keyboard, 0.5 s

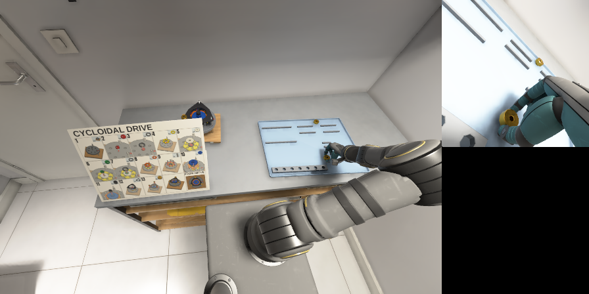R 470 672 390, 0 100 0, 5 0 100, 10, tips 12 22 104, 13 55 105, 6 36 58. Base. Head -6 57. Camera 690, 0 83 55, 100 0 0

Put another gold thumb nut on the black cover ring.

> a12 r17 w5 q3 x10 index 1 -1 -1 middle 0 0 -3
